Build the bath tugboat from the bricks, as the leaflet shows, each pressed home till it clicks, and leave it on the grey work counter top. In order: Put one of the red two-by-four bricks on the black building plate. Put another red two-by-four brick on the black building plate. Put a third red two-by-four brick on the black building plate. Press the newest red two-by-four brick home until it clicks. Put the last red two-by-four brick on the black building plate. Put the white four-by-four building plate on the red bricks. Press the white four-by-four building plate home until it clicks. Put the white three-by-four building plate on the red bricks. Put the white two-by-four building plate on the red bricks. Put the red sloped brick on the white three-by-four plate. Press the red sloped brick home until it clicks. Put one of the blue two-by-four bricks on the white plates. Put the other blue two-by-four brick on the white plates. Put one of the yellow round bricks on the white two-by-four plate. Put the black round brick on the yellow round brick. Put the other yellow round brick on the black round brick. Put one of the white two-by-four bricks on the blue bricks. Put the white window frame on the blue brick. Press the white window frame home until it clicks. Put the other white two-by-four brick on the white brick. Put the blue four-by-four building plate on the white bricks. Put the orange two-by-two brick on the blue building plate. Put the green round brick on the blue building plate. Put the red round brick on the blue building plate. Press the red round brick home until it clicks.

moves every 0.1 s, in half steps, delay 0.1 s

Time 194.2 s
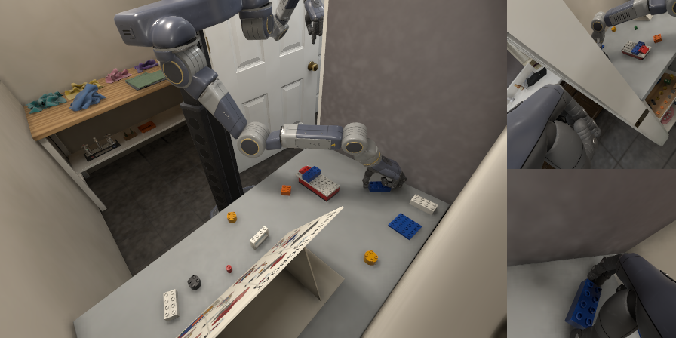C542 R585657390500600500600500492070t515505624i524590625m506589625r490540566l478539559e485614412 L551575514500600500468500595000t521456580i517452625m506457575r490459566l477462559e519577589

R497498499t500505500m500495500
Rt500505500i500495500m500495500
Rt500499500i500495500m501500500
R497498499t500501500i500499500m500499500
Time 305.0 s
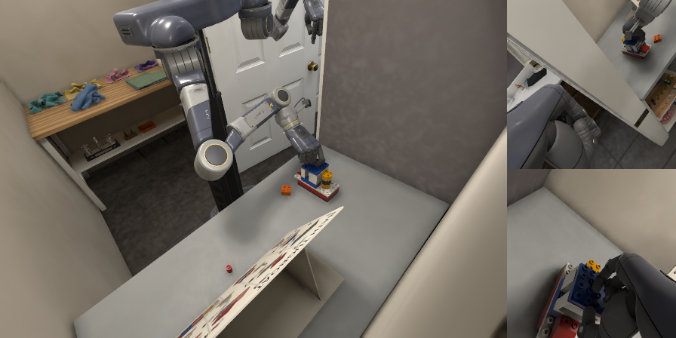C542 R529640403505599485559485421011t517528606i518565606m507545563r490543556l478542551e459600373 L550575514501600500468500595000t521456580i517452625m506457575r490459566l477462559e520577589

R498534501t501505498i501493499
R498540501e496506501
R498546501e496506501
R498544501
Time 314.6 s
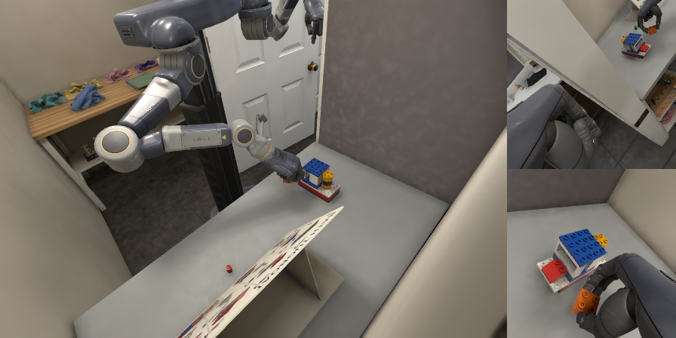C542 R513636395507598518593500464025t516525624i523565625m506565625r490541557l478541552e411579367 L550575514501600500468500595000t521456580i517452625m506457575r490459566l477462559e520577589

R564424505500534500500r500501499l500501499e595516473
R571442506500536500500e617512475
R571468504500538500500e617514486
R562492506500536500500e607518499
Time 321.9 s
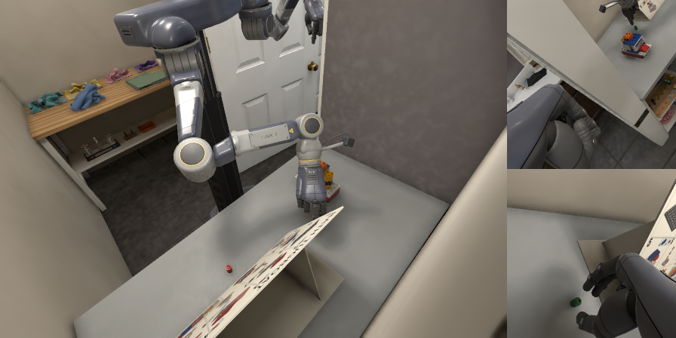C542 R526645357502600500485500401029t515525625i524569626m506569626r490540566l478539560e452593367 L551575514501600500468500595000t521456580i517452625m506457575r490459566l477462559e520577589

R493544477500528504500e523514515
R496526489499516503500
hold
hold
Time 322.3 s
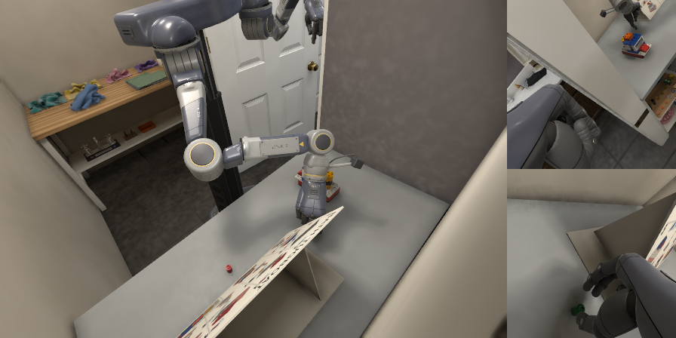C542 R525652354499600500472500404029t515525625i524569626m506569626r490540566l478539559e455595369 L551575514500600500468500595000t521456580i517452625m506457575r490459566l477462559e519577589

hold
R496510506
R494524513501500497500
R495526509
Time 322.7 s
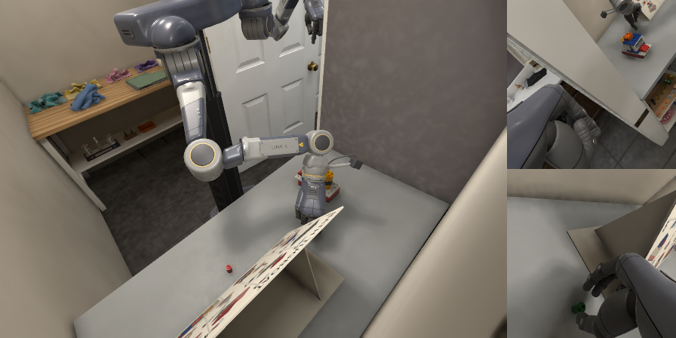C542 R524654355500600500472500404029t515525625i524569626m506569626r490540566l478539559e455596370 L551575514501600500468500595000t521456580i517452625m506457575r490459566l477462559e519577589

R497520503
R498512501
hold
hold
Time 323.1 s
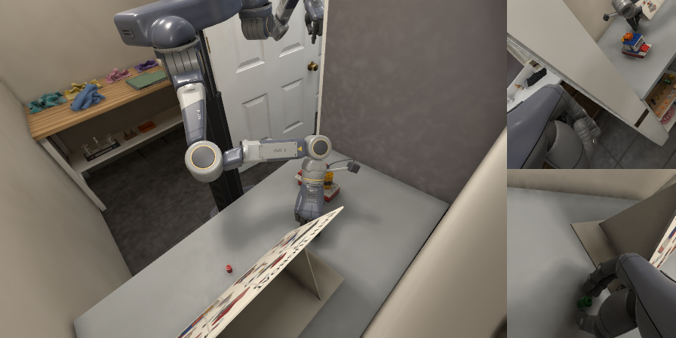C542 R524657355500600500472501404029t515525625i524569626m506569626r490540566l478539559e454598371 L551575514501600500468500595000t521456580i517452625m506457575r490459566l477462559e520577589

Rt500505500i500494500m500495500
Rt500506500i500493500
Ri500493500m500494500
Rt500505500i500493500m500494500
Rt500505500i500493500m500494500
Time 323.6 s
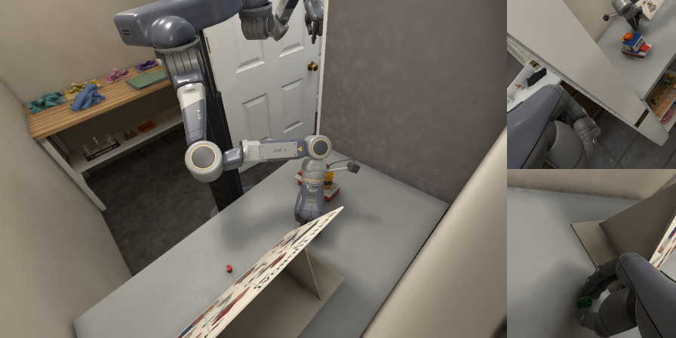C542 R524657355500600500472501404018t515530625i524563626m506564626r490540566l478539559e454598371 L551575514501600500468500595000t521456580i517452625m506457575r490459566l477462559e520577589

Rt500505500i500493500m500494500
Rt500500499i500497499m500494500
Rm500494500
Rt500500499m500494499
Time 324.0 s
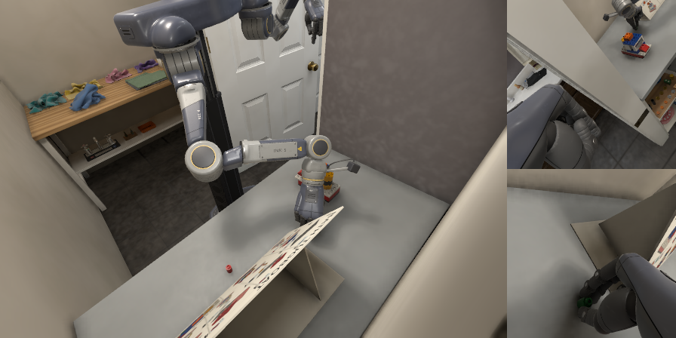C542 R524657355500600500472501404010t515532625i524557627m506557626r490540566l478539559e454598371 L551575514501600500468500595000t521456580i517452625m506457575r490459566l477462559e520577589

Rt501509498i499494498m500498498r500500499
Rt501519495i498491497m500496496r500500497l501501498
Rt502522493i498489497m500494496
Rr500500497l501501497
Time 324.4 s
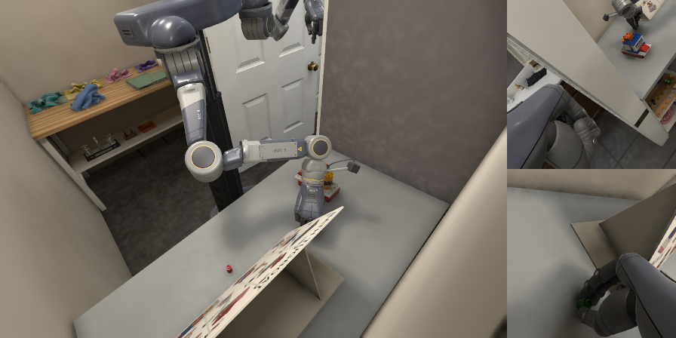C542 R524657355500600500472501404007t515533624i524556626m506555625r490540565l478539559e454598371 L551575514500600500468500595000t521456580i517452625m506457575r490459566l477462559e520577589

Rt502518494i497488496m499491496r500500497
Rt502518494r500500497l500500498
Rt503519493r500500497l500500498
hold
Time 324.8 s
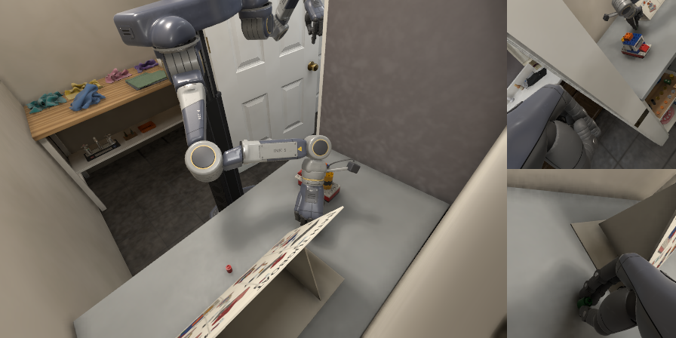C542 R524657355500600500472501404006t515534624i524556626m506554625r490540561l479540555e454598371 L551575514501600500468500595000t521456580i517452625m506457575r490459566l477462559e520577589

R498496501t503520493i497487495r500500497l500501498
R498476501l500501498
R499456503500496500500t503521492i496486494m500491495r500501498l500501498
R498448507500484500500i496486494l500501498e491476482
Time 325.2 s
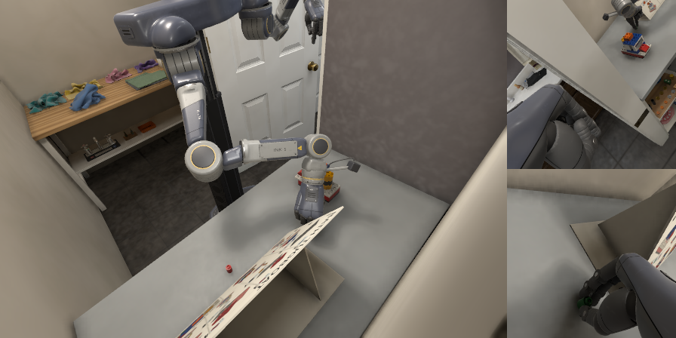C542 R524655356500600500472501404006t515534624i525556626m506554625r490540558l479541553e454597370 L551575514500600500468500595000t521456580i517452625m506457575r490459566l477462559e520577589

R501450513500472500500t503522492r500501499e483472479
R500456517500466500500r499501499e478476483
R500460522500464500500e477480485
R501464523500464500500e480480487
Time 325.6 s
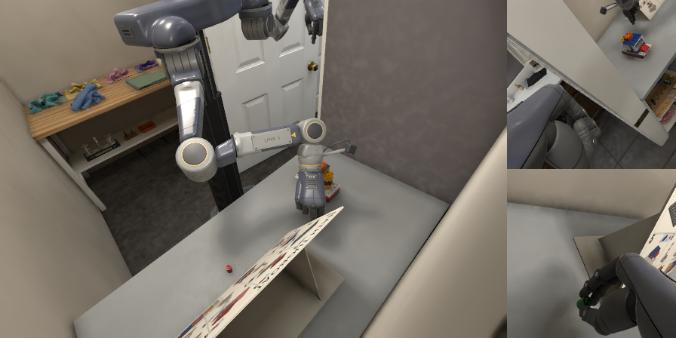C542 R525644358500600500490500400006t515534624i524556626m506554625r490541557l478542551e451592366 L551575514500600500468500595000t521456580i517452625m506457575r490459566l477462559e520577589

R501466525500464500500r500501499e482480488
R503466529500464500500e483482490
R504468533500464500500e485482489
R503470535500464500500e486482491
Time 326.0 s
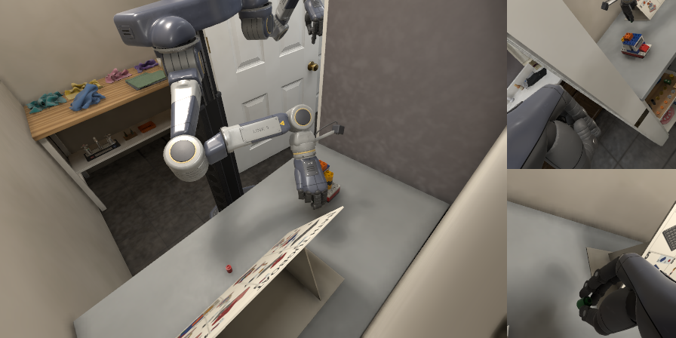C542 R526637364500600500518500402006t515534624i525556626m506554625r490542556l478542551e446588364 L551575514500600500468500595000t521456580i517452625m506457575r490459566l477462559e520577589

R503472535500464500500e488482492
R505474539502464499500e489484494
R503476540502464499500e491484495
R503478542500464500500
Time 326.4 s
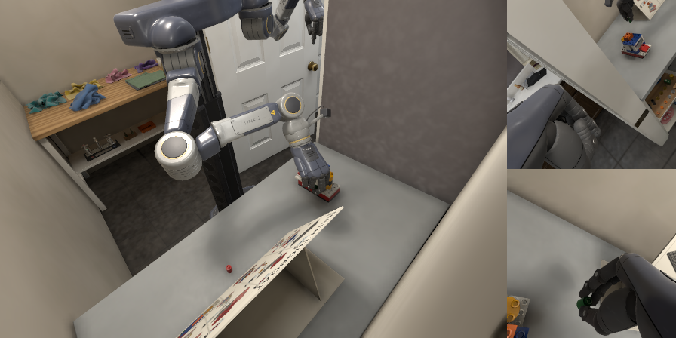C542 R527630372500600500545500411006t515534624i525556626m506554625r490542556l478542551e444584362 L551575514500600500468500595000t521456580i517452625m506457575r490459566l477462559e520577589

R505480541500464500500
R505480541500464500500
R503482542500466500500
R504484543502464499500e498484494
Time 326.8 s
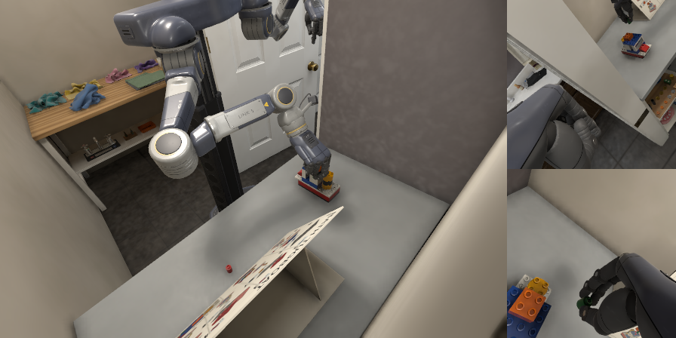C542 R529626381500600500568500427006t515534624i525556626m506554625r490542556l478542551e442581361 L551575514500600500468500595000t521456580i517452625m506457575r490459566l477462559e520577589

R504486543502464499500
R503488542500464500500
R505490539500464500500
R504492537500464500500
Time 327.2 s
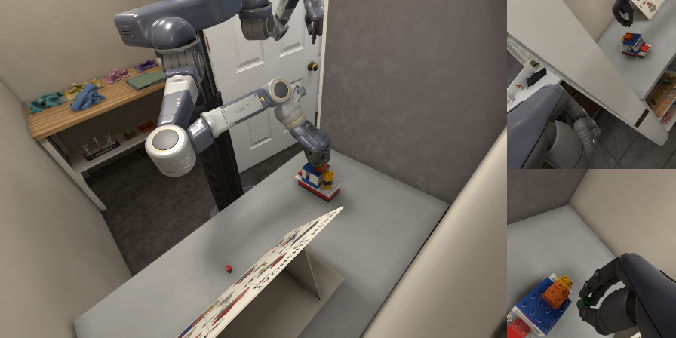C542 R530623392499600500587501451006t515534624i525556626m506554625r490542556l478542551e442577359 L551575514500600500468500595000t521456580i517452625m506457575r490459566l477462559e520577589

R504492537502464499500e499486496
R503494535502464499500
R502498532500466500500
R503500529500466500500
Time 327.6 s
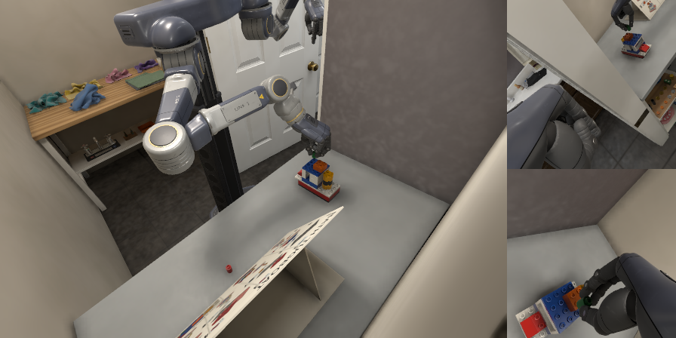C542 R531621399499600500597501474006t515534624i525556626m506554625r490542556l478542551e442575359 L551575514501600500468500595000t521456580i517452625m506457575r490459566l477462559e520577589

R502502527500464500500
R501504523500464500500
R501506519502464499500e497488497
R500512517502466499500e499490498
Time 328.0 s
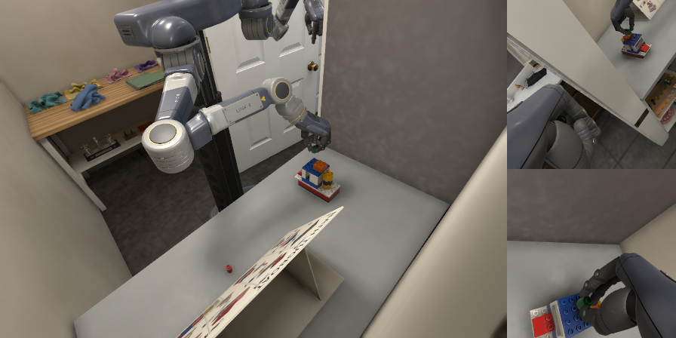C542 R532622405499600500600501501006t515534624i525556626m506554625r490542556l478542551e442574358 L551575514500600500468500595000t521456580i517452625m506457575r490459566l477462559e520577589

R499514513500472500500
R499510509500482500500t504522492i496485494m499492496r500501500
hold
hold
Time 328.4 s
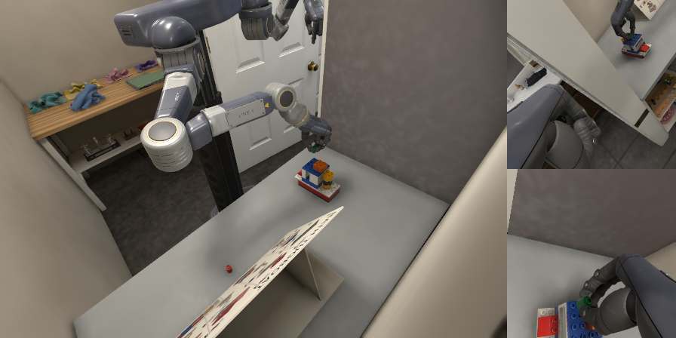C542 R533625408499600500598501522006t515534624i524556626m506554625r490543556l478542551e442573358 L551575514501600500468500595000t521456580i517452625m506457575r490459566l477462559e520577589

hold
R498514501502500495500t504523491i496483493
R498530501505500490500m500491496
R497530499505500490500t504524491
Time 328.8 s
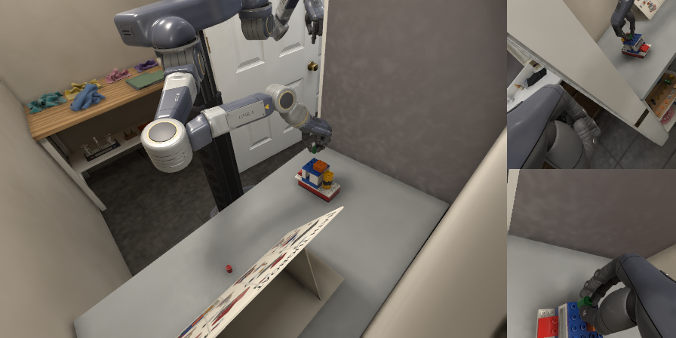C542 R533627408501600501597498522006t515535624i523557626m506554625r490543556l478542551e440576359 L551575514500600500468500595000t521456580i517452625m506457575r490459566l477462559e520577589

R497524499503500492500t504524490i497482492
R498516501
R498510501
hold
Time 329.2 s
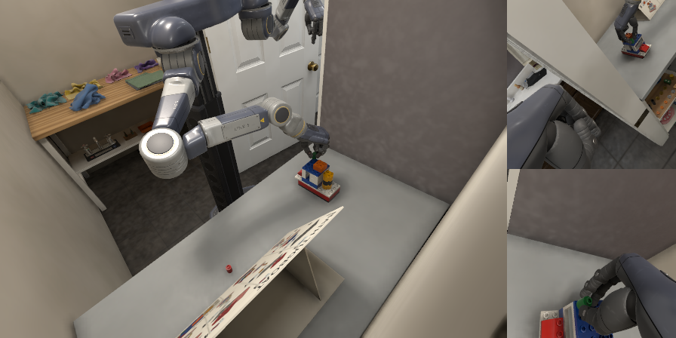C542 R533632408506600503597493522005t516535624i524556626m506554625r490543556l478542551e437580360 L551575514501600500468500595000t521456580i517452625m506457575r490459566l477462559e520577589

hold
R498498501
R498496501498500501500
hold
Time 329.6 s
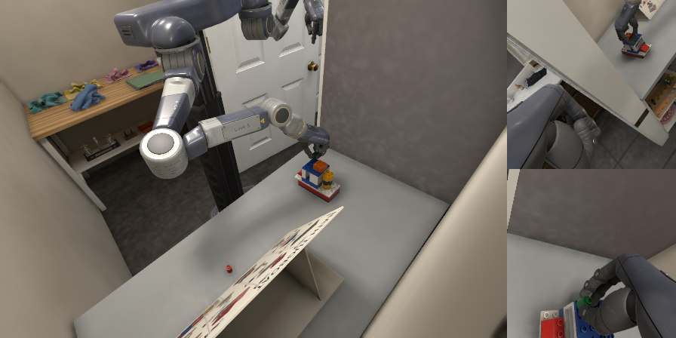C542 R533632408506600503597494522005t516535624i524556626m506554625r490543556l478542551e437580360 L551575514500600500468500595000t521456580i517452625m506457575r490459566l477462559e520577589

R497500499497500499500
R497506499
R498510501
R498510501t502524490
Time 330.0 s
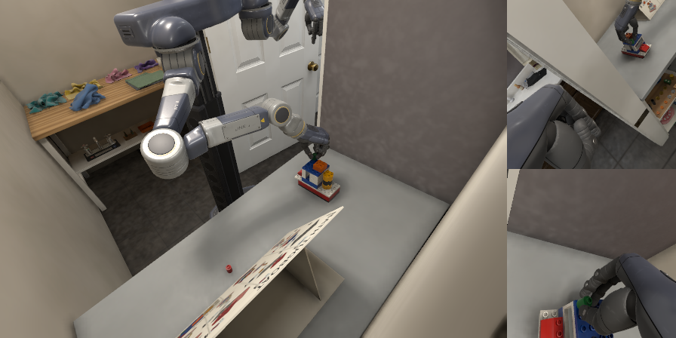C542 R533633408506600502597494522005t516535624i524556626m506554625r490543556l478542551e437581361 L551575514501600500468500595000t521456580i517452625m506457575r490459566l477462559e520577589

R498510501
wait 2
R497502499t504534483i495478489m499487492
R497500499t503528488i496482492m499489494
R498498501t501510497i499494498m500496498
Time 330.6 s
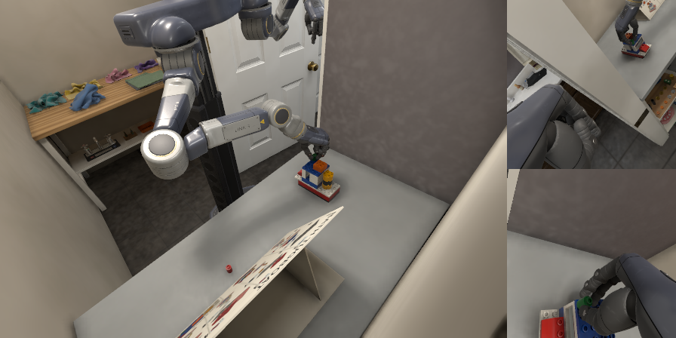C542 R533633408506600502597494522005t515535624i524556626m506554625r490543556l478542551e437581361 L551575514501600500468500595000t521456580i517452625m506457575r490459566l477462559e520577589

Rt500499500i500501500m501501500e504492499
Rt500497500i499502500m501503500
Rt500497500i499503500m500504500
Rt500496500i499504500m500505500
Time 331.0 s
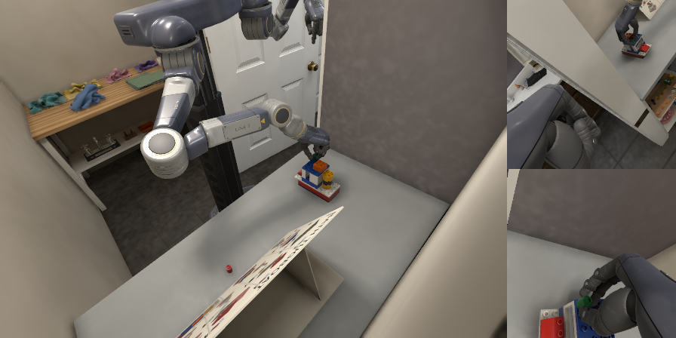C542 R533633408506600502597494522009t515533624i525558626m506555625r490543556l478542551e438580360 L551575514501600500468500595000t521456580i517452625m506457575r490459566l477462559e520577589

Rt500493500i500509499m500511500r500498503l501498502
Rt500496500i500507499m500509500r500497504l501497503
Rt500499500i500504499m500505500r500498506l500499504
R497500499l500499503
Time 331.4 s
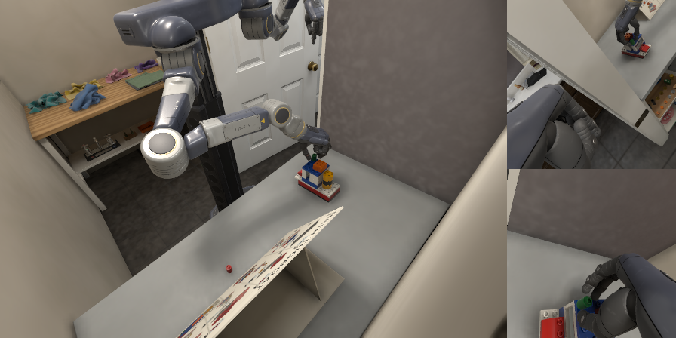C542 R533633408506600502597494522024t515527624i524566625m506565625r490541559l479540553e438580360 L551575514501600500468500595000t521456580i517452625m506457575r490459566l477462559e520577589

R497498499i500499500
R498484501r500500502l500500502
R498472501r500500502l500500502
R498480501r500500502
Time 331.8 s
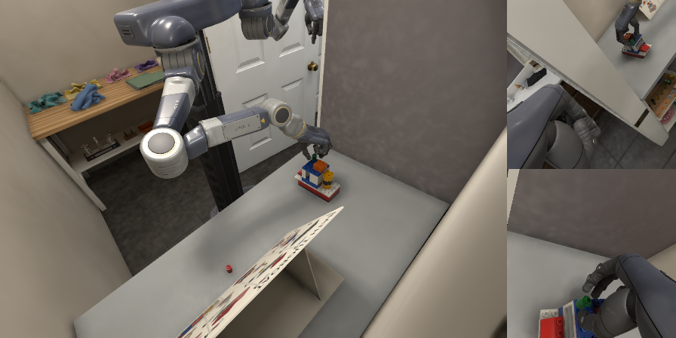C542 R533631408506600502597494522023t515528624i524566625m506566625r490540563l478539557e438579360 L551575514501600500468500595000t521456580i517452625m506457575r490459566l477462559e520577589

Rr500500502l501500502
Rr500500502
Rl501500502
R495496498l500500501
R484486487498496501500
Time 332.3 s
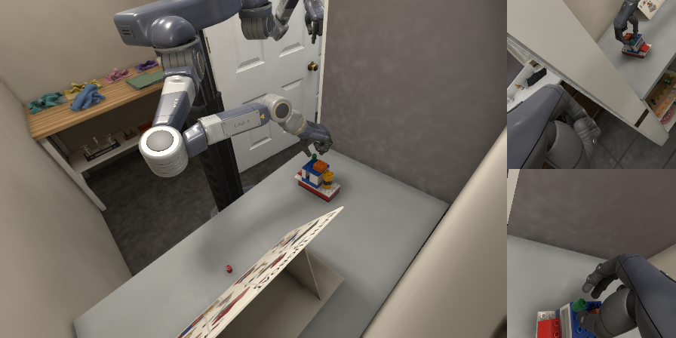C542 R533629408506600502597494522023t515528624i524566625m506566625r490540566l479539559e438578360 L551575514501600500468500595000t521456580i517452625m506457575r490459566l477462559e520577589

R472476472499490503500
R455478451501486502500
R439488434501484502500t500497500i500503500m500503500
R432498426499484503500
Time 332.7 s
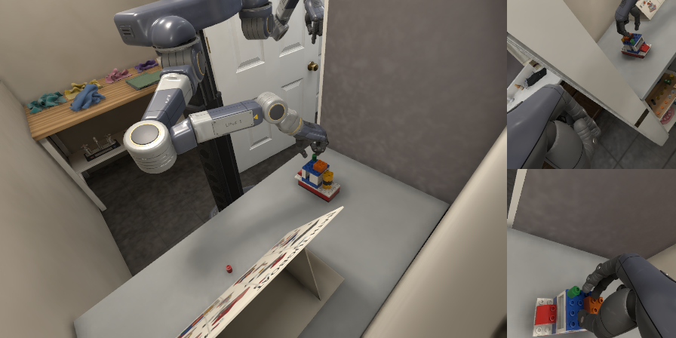C542 R528626401505600501596495529023t515528624i524566625m506566625r490540566l479539560e430573359 L551575514500600500468500595000t521456580i517452625m506457575r490459566l477462559e519577589

R431504424499484503500
R434508425498486501500e427504527
R434512425498488501500e438508529
R432514426499488503500e449512529
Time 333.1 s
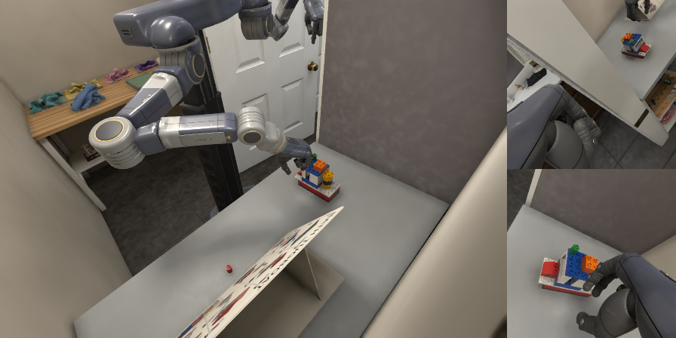C542 R513626385504600501592496539029t515525624i524569625m506569625r490540566l479539560e411571364 L550575514501600500468500595000t521456580i517452625m506457575r490459566l477462559e520577589

R432514426499488503500e459514527
R432516426499488503500e466508522
R434518425499488503500e475508518
R434520425498488501500e482510516
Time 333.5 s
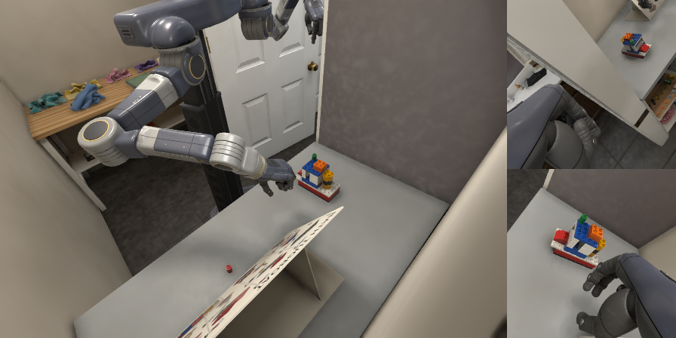C542 R498630368503600502588497547029t515525624i524569625m506569625r490540566l479539560e401574371 L550575514501600500468500595000t521456580i517452625m506457575r490459566l477462559e520577589

R435522427498488501500e487508511
R435524429499490503500e495504504
R435526429499488503500e502502499
R435530429499488503500e510504494
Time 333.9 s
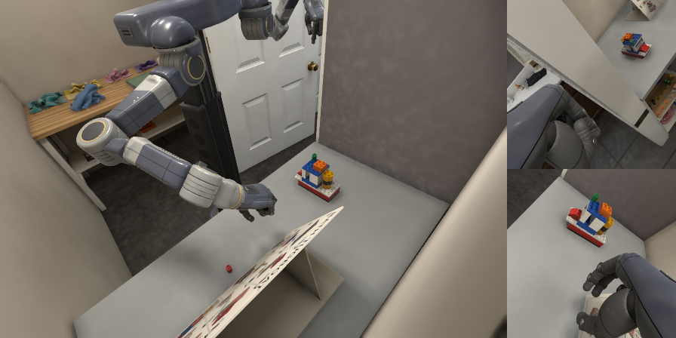C542 R483635352502600501584498554029t515525624i524569625m506569625r490540566l479539560e398576373 L550575514501600500468500595000t521456580i517452625m506457575r490459566l477462559e520577589

R436532431499486503500e516504492
R439538432498484501500e525506486
R443544437496484501500e530508484
R455548451497486503500e536510482
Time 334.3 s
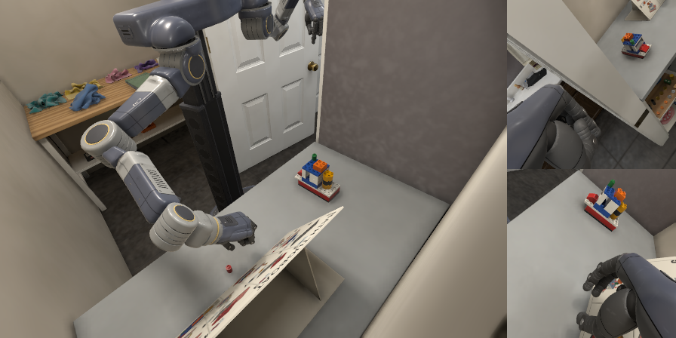C542 R469642336501600501578498563029t515525624i524569625m506569625r490540566l479539560e401577371 L551575514501600500468500595000t521456580i517452625m506457575r490459566l477462559e520577589

R470546467497488503500
R483528485
hold
hold
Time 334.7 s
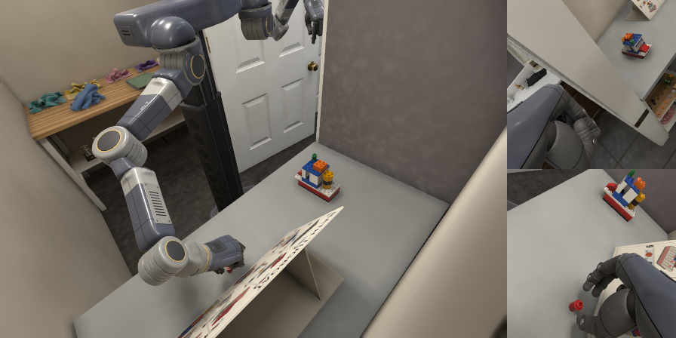C542 R462652328500600500572500569029t515525624i524569625m506569625r490540566l479539560e407580368 L551575514501600500468500595000t521456580i517452625m506457575r490459566l477462559e520577589

hold
R498498501500500500500
hold
R499508503
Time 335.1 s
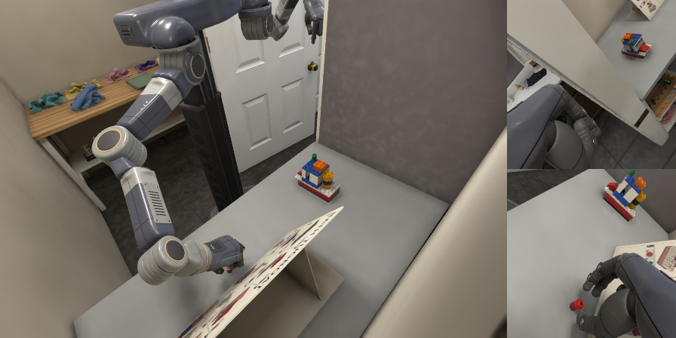C542 R462651328500600500572500569029t515525624i524569625m506569625r490540566l479539560e407580368 L550575514501600500468500595000t521456580i517452625m506457575r490459566l477462559e520577589

R497522503
R497526503502500499500
R499522503
R499514503
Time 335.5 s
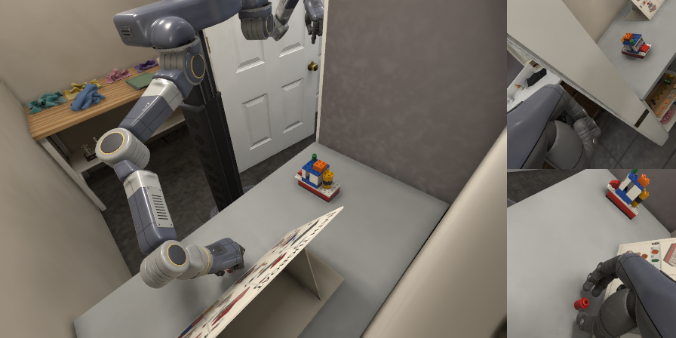C542 R461655328500600500572500569029t515525624i524569625m506569625r490540566l479539560e409582369 L550575514501600500468500595000t521456580i517452625m506457575r490459566l477462559e520577589

R498506501
hold
hold
Rt500505500i500495500m500496500
hold
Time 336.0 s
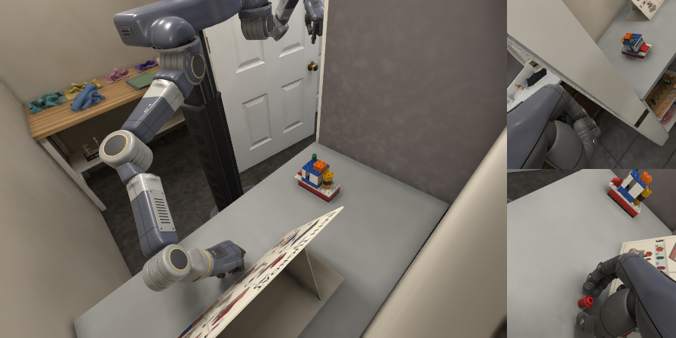C542 R461657328500600501572500569029t515525624i524569625m506569625r490540566l479539560e410583369 L550575514501600500468500595000t521456580i517452625m506457575r490459566l477462559e520577589

Rt500505500i500495500m500496500
Rt500504500i500495500m500496500
Rt500503500i500495500m500496500
Rt500503500i500495500m500496500
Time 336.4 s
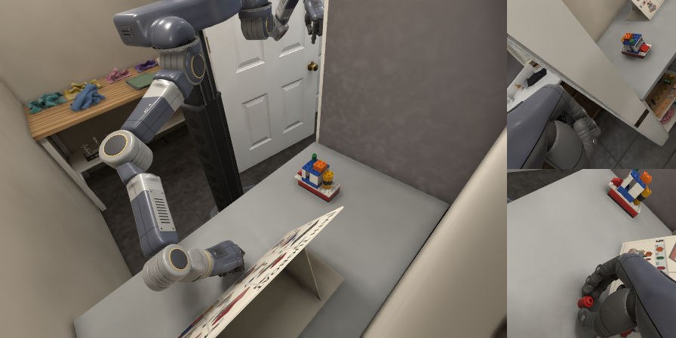C542 R461657328500600501572500569018t515530624i524563625m506564625r490540566l479539560e410583369 L550575514501600500468500595000t521456580i517452625m506457575r490459566l477462559e520577589

Rt500503500i500495500m500496500
Rt500504500i500495500m500496500
Rt500499500i499499500m500496500
Rm500495500
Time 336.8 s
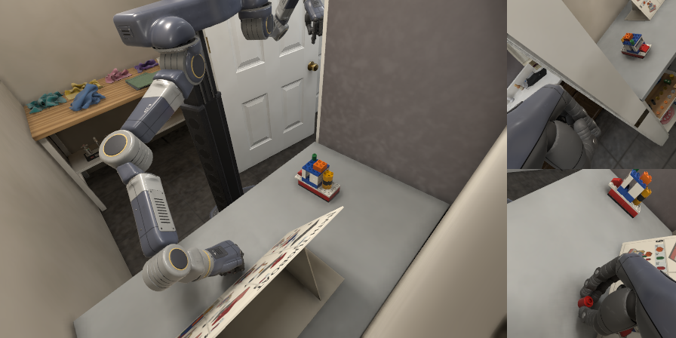C542 R461657328500600501572500569010t515533624i525558626m506559625r490540566l479539560e410583369 L550575514501600500468500595000t521456580i517452625m506457575r490459566l477462559e520577589

Rm500498500
Rt501512497i499493498m500498498r500500499l500500499
Rt502520494i499489497m500495497r500500497l501500497
Rt501518495i499491497m500495497
